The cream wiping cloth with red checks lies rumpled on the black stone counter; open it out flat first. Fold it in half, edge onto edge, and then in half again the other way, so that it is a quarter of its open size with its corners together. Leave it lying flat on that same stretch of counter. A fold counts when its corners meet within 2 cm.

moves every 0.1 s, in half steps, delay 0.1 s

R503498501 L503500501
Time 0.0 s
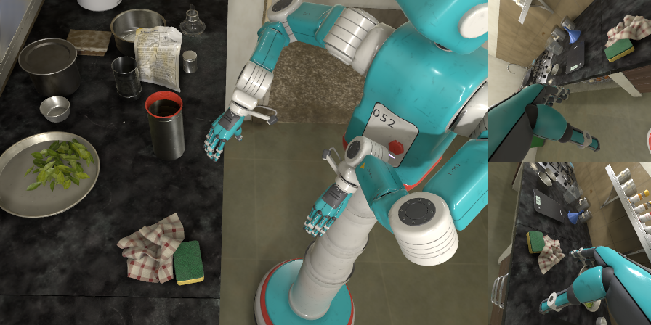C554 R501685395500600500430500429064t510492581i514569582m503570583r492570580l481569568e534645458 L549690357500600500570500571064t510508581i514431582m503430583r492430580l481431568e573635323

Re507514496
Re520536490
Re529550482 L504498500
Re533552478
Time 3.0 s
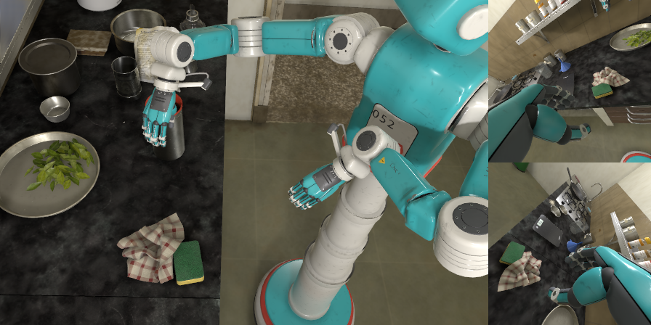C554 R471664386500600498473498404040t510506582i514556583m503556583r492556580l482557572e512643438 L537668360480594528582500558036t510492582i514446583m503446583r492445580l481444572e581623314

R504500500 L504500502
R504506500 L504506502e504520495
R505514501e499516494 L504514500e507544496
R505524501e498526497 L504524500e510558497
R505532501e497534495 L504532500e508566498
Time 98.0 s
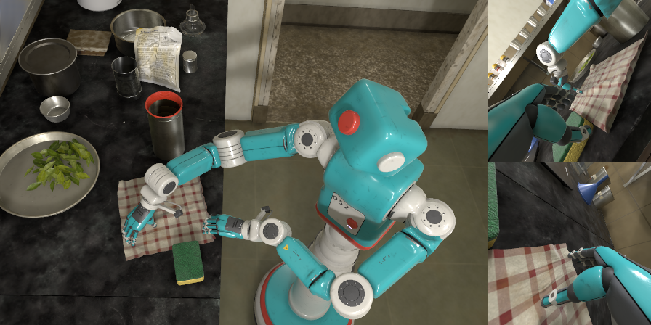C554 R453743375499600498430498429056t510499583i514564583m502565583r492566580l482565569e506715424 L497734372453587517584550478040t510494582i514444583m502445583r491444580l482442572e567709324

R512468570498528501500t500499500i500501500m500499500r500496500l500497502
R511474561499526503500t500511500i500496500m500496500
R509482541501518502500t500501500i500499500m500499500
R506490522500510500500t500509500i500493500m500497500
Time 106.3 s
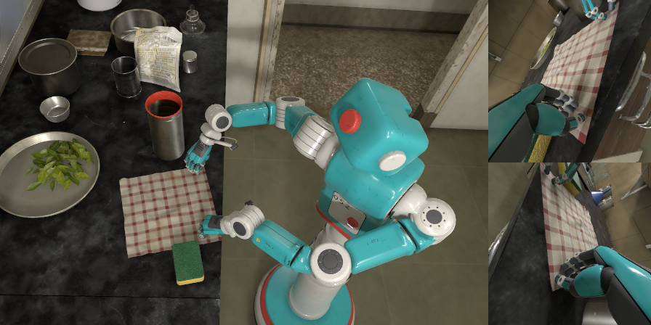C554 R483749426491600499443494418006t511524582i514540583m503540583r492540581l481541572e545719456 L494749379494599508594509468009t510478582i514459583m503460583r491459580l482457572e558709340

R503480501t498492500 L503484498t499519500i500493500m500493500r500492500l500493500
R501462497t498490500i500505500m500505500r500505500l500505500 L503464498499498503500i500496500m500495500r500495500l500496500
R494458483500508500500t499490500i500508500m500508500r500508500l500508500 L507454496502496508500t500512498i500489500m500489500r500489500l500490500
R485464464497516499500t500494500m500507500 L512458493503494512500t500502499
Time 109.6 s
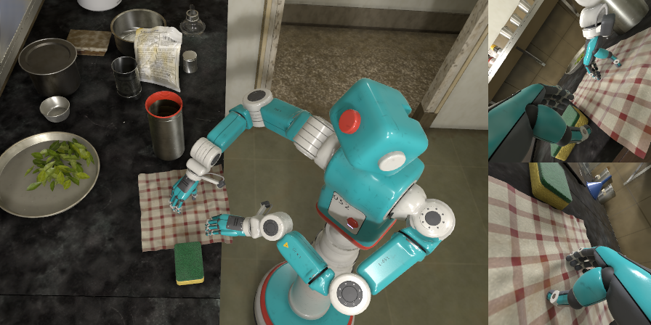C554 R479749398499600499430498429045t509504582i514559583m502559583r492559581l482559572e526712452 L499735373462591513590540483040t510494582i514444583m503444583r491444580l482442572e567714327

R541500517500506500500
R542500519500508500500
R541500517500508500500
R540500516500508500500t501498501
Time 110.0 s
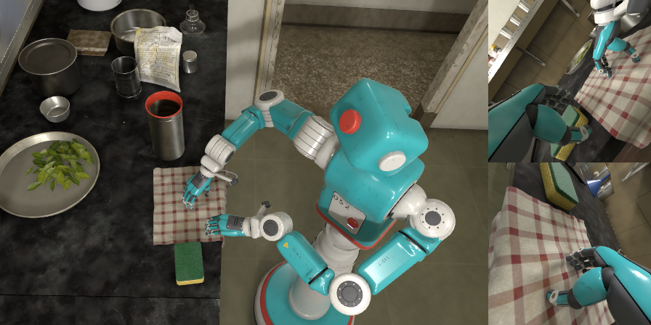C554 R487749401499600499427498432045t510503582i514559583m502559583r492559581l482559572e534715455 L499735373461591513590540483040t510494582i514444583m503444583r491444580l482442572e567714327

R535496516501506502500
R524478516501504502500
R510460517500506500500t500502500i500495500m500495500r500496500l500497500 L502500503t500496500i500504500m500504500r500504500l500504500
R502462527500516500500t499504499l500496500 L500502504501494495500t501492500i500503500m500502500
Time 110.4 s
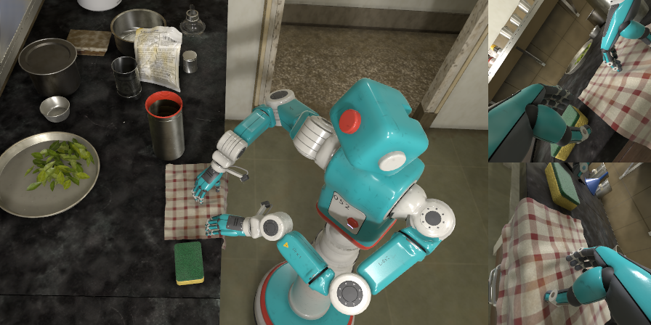C554 R491745405499600499424498435046t511502583i514558583m502558583r492558581l482558572e540715457 L499735373461591513590540483039t510493582i514445583m503445583r491445580l482443572e567714327

R498474539503528501500i500495500m500495500r500496500l500496500 L498506508504488488500t500497500i500504500m500503500
R497482546504536502500t499503500r500497500l499499499e520498506 L497508511507486484500t501491499i500504499m500502499
R498486548504538502500m500499500l499501499 L497508511506486482500t500501500i500501500m500501500
R497488546504538502500t501512499i500494499m500497499l499502498 L496508509506484482500t500502500e480488521
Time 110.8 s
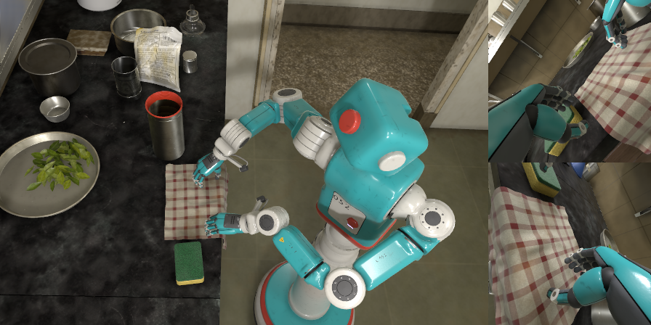C554 R490741414498600502411499455037t510506582i514553583m502553583r492554581l482552574e545715458 L498737375471595513595530493027t510486582i514449582m503448582r491448580l482446572e564714331

R497490546503538501500t500503500i500499500m501500500 L495508510504484484500e480480521
R497490546501538502500t500509499i500496500m500498500 L495508510504484484500e480478521
R499490545502536503500t500496500i500503500m500501500 L497506511505486485500e483486522
R500492535504528502500m500501500l500501500 L498504508504488488500e488494519
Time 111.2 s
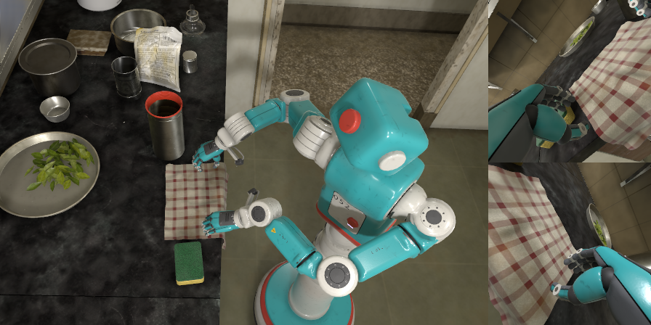C554 R489739423498600504402498481027t510514582i514550583m503552582r492553581l482554572e549716458 L497739377481597514598519505032t510490582i514448583m503448583r491448580l482446572e560710336

R500494523503520501500t500495500i500503500 L500502504504492491500
R501496513 L502502503
R501496506500504500500
R503498501
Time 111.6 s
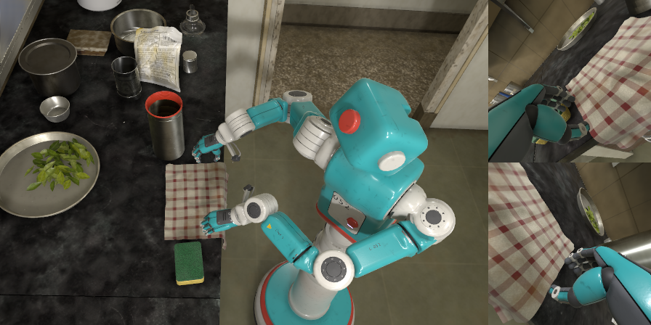C554 R489739427498600505400498490034t510509582i514553583m503553582r492553581l482555572e550716458 L496740378485598514599514509032t510490582i514448583m503448583r491448580l482446572e559710337

hold
R503502501 L502500499500500500500t500501500i500499500m500499500r500499500l500499500
R502514503 L494512501500500493500
R503528505 L488524503501500486500
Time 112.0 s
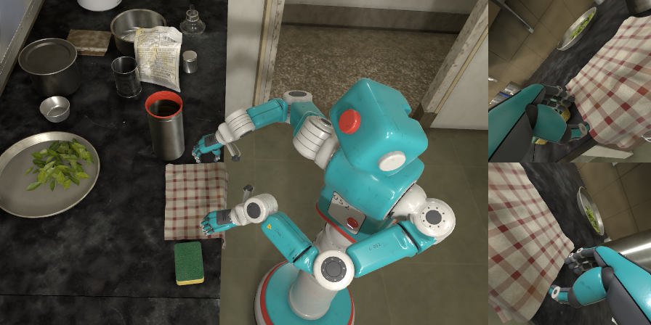C554 R489740427498600505400498490034t510509582i514553583m503553582r492553581l482555572e551716458 L496741378487598515599512509033t510490582i514448583m503447583r491447580l482446572e559710338

R503538505 L489532504502500487500
R505538504 L494536501
R504532502 L500532500501500497500
R504524500 L504522500
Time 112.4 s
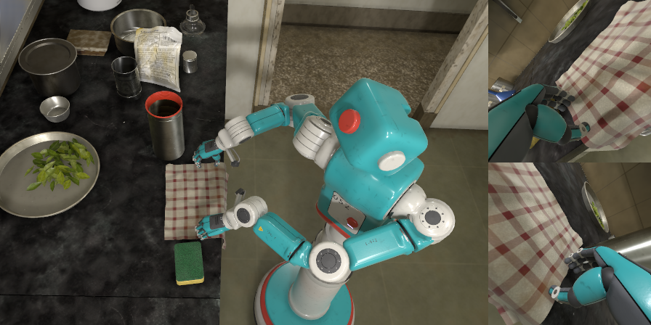C554 R489748428498600505400498490034t510509582i514553583m503553582r492553581l482555572e553719457 L494748379493599515599506509034t510490582i514447583m503447583r491447580l482445572e558712343

L504512500
R503502501
Lt500501501
Lt500502501
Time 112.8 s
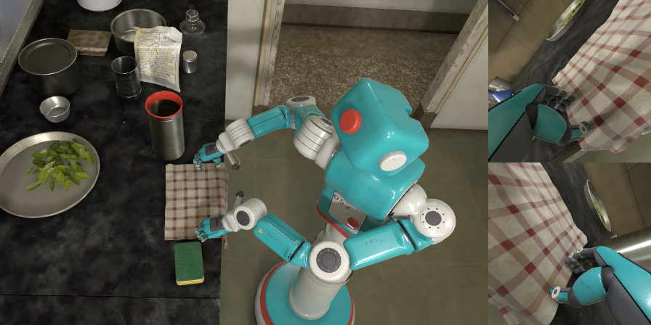C554 R489749428498600505400499490034t510509582i514553583m503553582r492553581l482555572e554719457 L494749378493599515599505509033t510490582i514447583m503447583r491447580l482445572e558712343

Lm500501500
hold
R502500499
R502502499 Lt499502500
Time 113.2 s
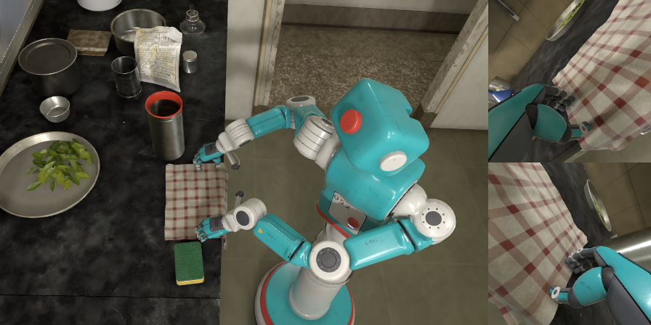C554 R489749428498600505400499490035t510508582i514553583m503553582r492553581l482555572e553719457 L494749378494599515599505509033t510490582i514447583m503447583r491447580l482445572e558712343

Rt500506500i500497500m500499500r500494500l500494500 Lt500496500i500503500m500501500r500506500l500506500
R503504501t501516498i500492500m500496500 L503502501t501486498i500508499m500504500
Rt502525494i500488498m500494499 Lt502476493i500513497m500507498
Rt503526492i500487497m500493499r500497499l500497500 Lt502476491i500513496m500508498r500504500l500504500
Rt502518493i500487497m500492499r500495500l500495500 L503502501t501483493i500511497m500508499r500505500l500505500
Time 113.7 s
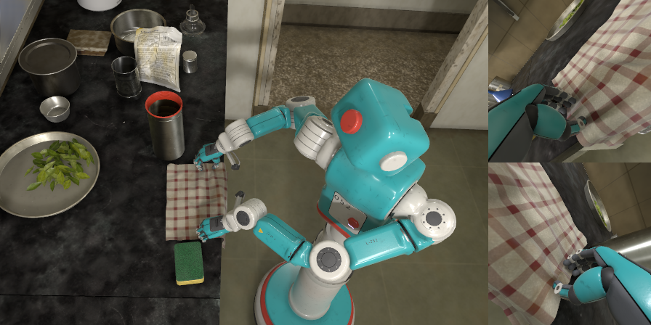C554 R489750428498600505400498490011t511526579i514545582m503548582r492548581l482549572e553719457 L494749378493599515599505509009t511474579i514457581m503452581r491453580l482451572e558712344

Rt500504499i500494499r500494500l500494500 Lt500497500i500503500m500505500r500505500l500505500
Rt499497502i500497500r500494500l500494500 L504502500t499504504r500506500l500505500
R503502501t499495503r500495500l500495500 Lt499506504i500501501m500501501r500506500l500505500
R503504501t499494504i500500501m500500501r500496500l500496500 L504504500t499506503i500500501r500505500l500504500
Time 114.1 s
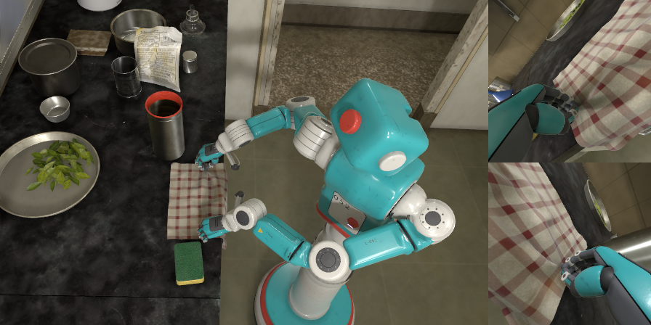C554 R489750428498600505400498490000t511532577i514539581m503542581r492541580l481542572e554719456 L493749379493599515599506509000t511468578i514461581m503459581r491458580l482457572e558712344

Rt500494503 Lt499505502i500499501r500504500l500503500
Rt500494502i500502501r500498500 L504502500t499504502r500504500l500503500
Rr500498500l500498500 Lt500504501
Rt500494502i500502501r500499500l500499500 Lt500503501i500499500r500501501l501500500
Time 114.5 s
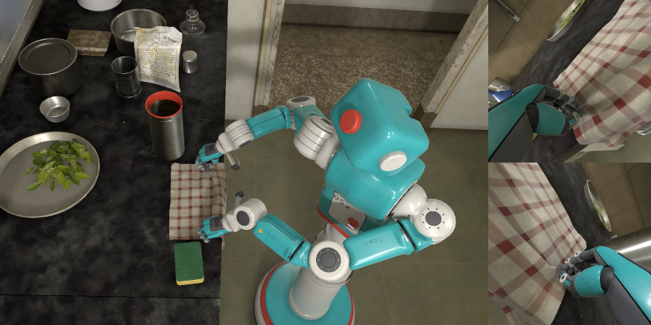C554 R489750428498600505400498490001t511529579i514538581m503541581r492538581l481539572e554719456 L494749379493599515599506509004t510474581i514461582m503460581r491462580l481462572e558712344

Rt499492502i500504501m500502501r500503500l500503500 L504504500t500505501i500498500m500497501r500497501l500496500
Rt499490503i500506502m500504501r500507500l500507500 Lt499507502i500496501m500496502r500494501l500494500
R503506501t499489503r500507500 Lt499507502i500496501r500494500l500494500
Rt499488503i500507502m500504501l501505500 Lt499508502m500496502r500492500l500495500
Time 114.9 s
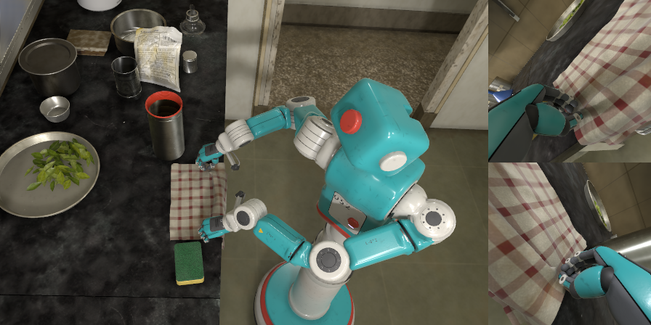C554 R489750428497600505400498490003t510527579i514539581m503542581r492542581l481544572e553719456 L494749379493599515599506509009t511476581i514457583m503459582r492460580l482457572e558712344

R503504501t499486503i500508502m499504502 Lt499509501m500495502r500493500
Rt499484503i500509502m499504502 Lt499510501r500496500
Rt499484503i501510502m499505502 L502502499t499511501m499494502r500500501
Rt500497502i500502501m500501501r500494500l500494500 Lt500498500i500503499m500499501r500508500l500506500
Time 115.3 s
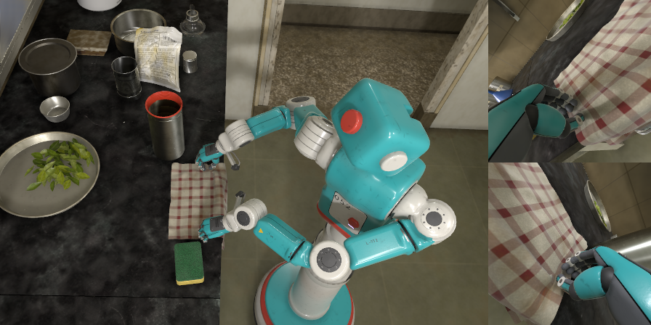C554 R489750428498600505400498490010t510522580i513542582m502543582r492544581l482546572e553719456 L494749378493599515599506509014t511481581i514456583m503457582r492454580l482454572e558712344

Rt501510497i500495499m500498499 L503504501t501486496i499508497m500503499
Rt502518492i500490497m501495498 Lt502477491i499512496m500506498
R501504502t502519491i500489496m501494498l500497500 Lt502479490i500510496r500503500
Ri500492497r500498500 Lt502486492l500501500
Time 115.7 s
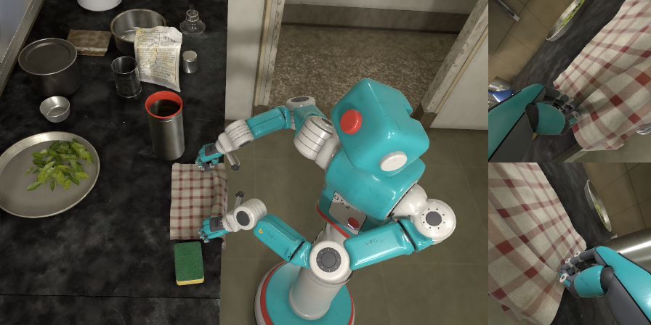C554 R489750428498600505400498490000t511534577i514537581m503539581r492538581l482540572e553719456 L493750379493599515599506509000t511470579i513461581m503461581r492461579l482460572e558712344

Rt502508496l500498500 Li500509497m500503500l500501500
Rt502509496i499492497m500497499r500498500l500498500 L504504500t501488493i499510496r500501501l500502500
R503498501t499492505i500501502m499499502r500495500l500496500 L503498501500500500500t501487493m500504499r500502501
Rt499493505r500494500l500495500 Li499511496
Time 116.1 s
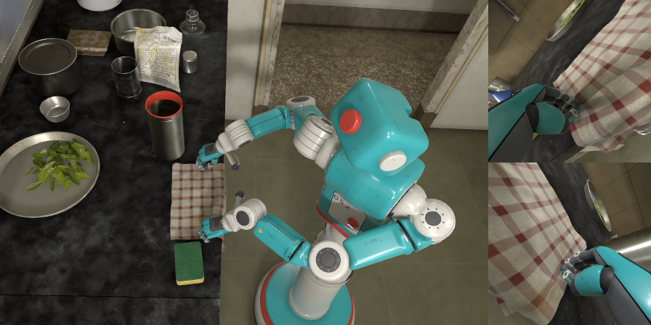C554 R489750428498600505400498490000t510534578i514537581m503537581r492536581l482537572e553719457 L494749379493599515599506509000t512468578i514460582m502461581r492463580l481462572e558712344

Rt500495504i500499501m500498501r500494500l500495500 Ll500501500
Rt500500502i500498501m500496501r500495499l501495500 L504500500t501487493i499512496m501504499r500501500l500501500
Rt501503501i500497501l501496500 Lm501505499r500501500
Rt501504500i500496500m500495500 Lt501486492i499512495l500501500
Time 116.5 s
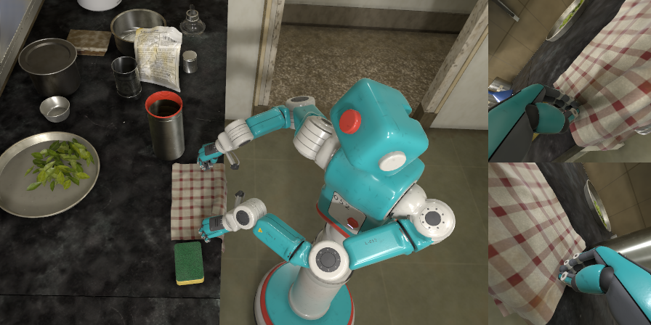C554 R489749428498600505400498490000t509529582i514536583m503534583r492529580l482531573e553719457 L494749379493599515599506509000t511468579i513461582m503462582r492464580l481463572e558712344

Ri500494499m500494500 Lt502485492i500513495m500505498r500502500l500502500
Rt500505499i500494498
Rt501512496i499494498m500497498 L503502501
R504504500t503523489i498489495m501496496 Lm500505498
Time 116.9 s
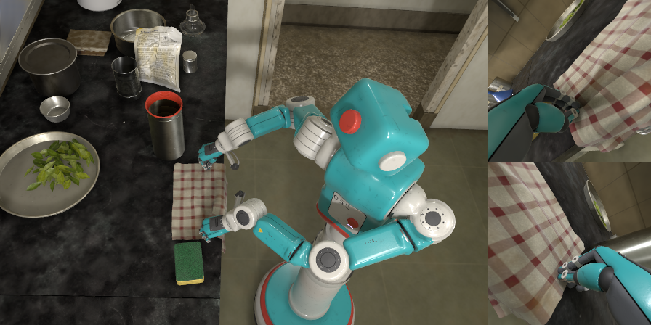C554 R489749428498600505400498490000t509529583i515533583m502530583r492529580l482530572e553719457 L494749379493599515599506509000t511465578i515465581m503463581r492466580l481465572e558712344

Rt505530483i497485492m501494495 Lr500501500
Rt505526484m501493496 Ll500501500
Rt504524485i497486493
L503502498
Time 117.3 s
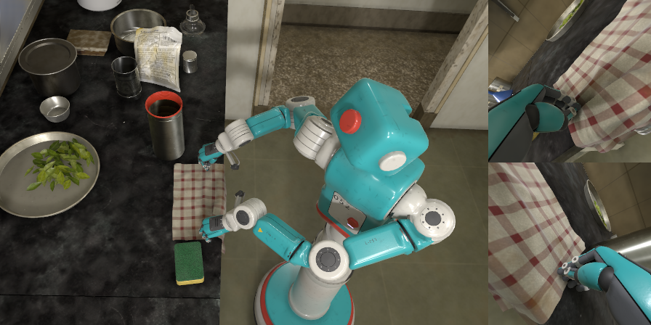C554 R489750428498600505400498490000t509537580i515531582m503530582r492529580l482530572e553719457 L494749379493599515599506509000t510465578i515466581m502463581r492467580l481465572e558712344

Rt505520487
R503502501
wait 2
Rt505518488
hold
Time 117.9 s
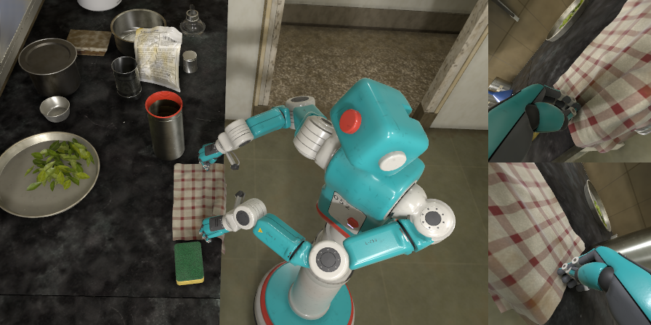C554 R489750428498600505400498490000t509541578i515531582m503527580r492529580l482530572e553719457 L494749379493599515599506509000t510465578i515466581m502463581r492467580l481466572e558712344

Rt505517489
R503502501
R497502499
R490502499
R484504500
R485502502i498489494
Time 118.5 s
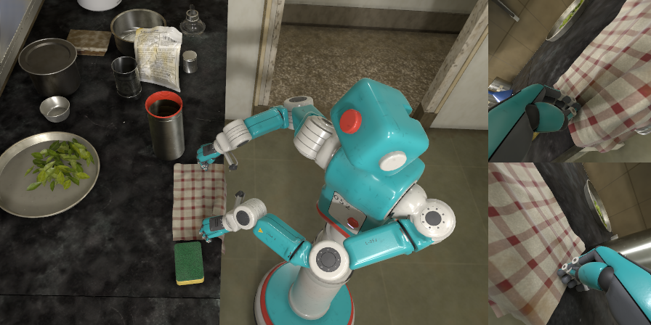C554 R487750428498600505400498490000t509541579i514528581m503527580r492529580l482530572e551720456 L494749379493599515599506509000t510465578i515466581m502463581r492467580l481466572e558712344

R491492501t504509494i499495497m500502500r499504501l499504501
R500480500t502490502i500509502m499514503r498512502l496513502
R512476500497502502500t501471504i501521502m499522503r499520501l499520501
R522482501495502503500t501467504i501522501m499522503r499520500l500522499
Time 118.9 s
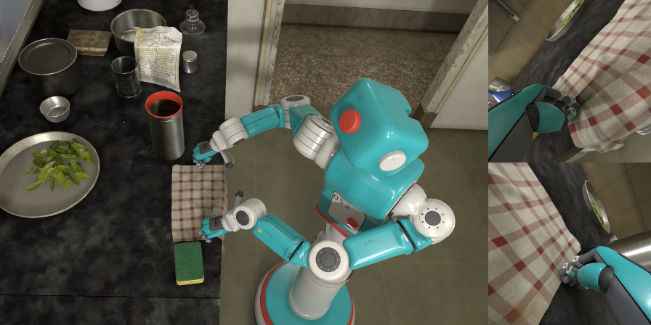C554 R486747428498600504400498491000t509540577i514531581m503529578r490539582l480541574e550719457 L493749379493599515599506509000t510465578i515466581m502463581r492468580l481466572e558712344

R524488502493502504500i501523502r500514499l502514498
R524490502492502502500t500469506i502524504r502508499
R519494500l501502499
R510498501t499471507i502525507m499518508
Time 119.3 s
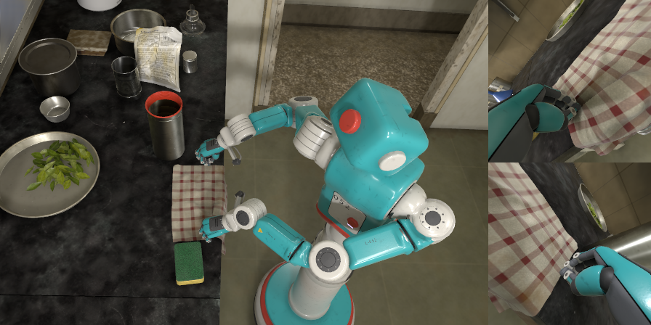C554 R490745428496600500400496492000t510537575i514530576m503531574r492554581l482555572e556719457 L494749379493599515599506509000t510465578i515466581m502463581r492467580l481466572e558712344

Rt499471506i503525507m499518507
hold
Rt498471506
Rt498471506m499517507
Ri504526508m499518508
Rt497471506m499517507
Rm499522508
Rt497471505
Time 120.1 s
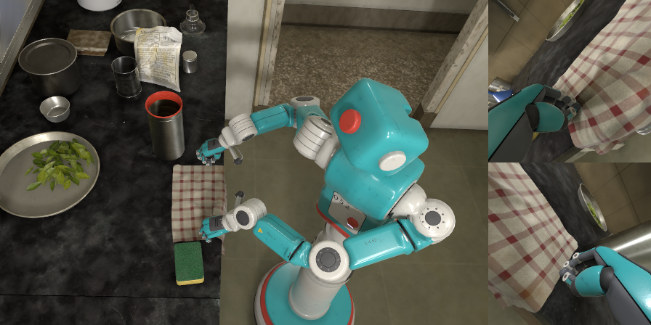C554 R491745428496600500400496492000t509535575i514528577m503532574r492554580l482555572e556719457 L494749379493599515599506509000t510465578i515466581m502463581r492467580l481466572e558712344

Ri505527507
Rt496471505i505527508m499522509
Rt496471505
Ri506527508
Rt499484501i502513500m500512502
Rt501495501i499503499m500503500
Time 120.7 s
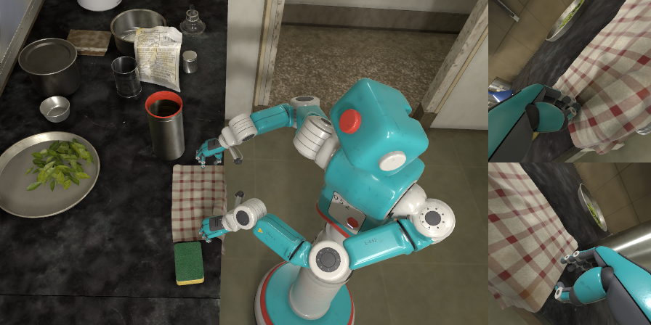C554 R491745428496600500400496492034t506509580i519554585m502552583r492554580l482555572e556719457 L494749379493599515599506509000t510465578i515466581m502463581r492467580l481466572e558712344

Rt502499501i498501499
Ri497500499
Rt502501501
hold
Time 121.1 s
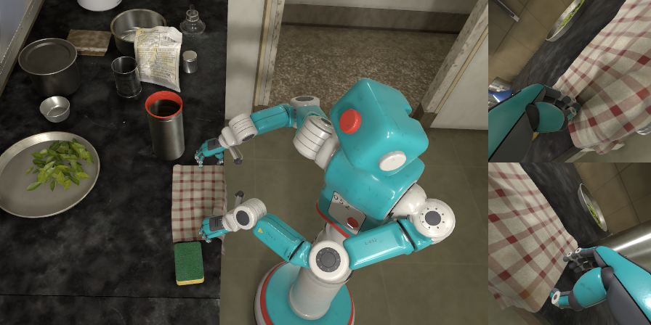C554 R491745428496600500400496492038t508507581i516555584m502554583r492554580l482555572e556719457 L494749379493599515599506509000t510465578i515466581m502463581r492467580l481466572e558712344

Ri499500499
R506500499t501502500i499503499m500499500r500499500l500499500
R516504495500504500500i499501499
R523508491501506502500t501503501
R519510493501506502500t501509500i499495500m501497500
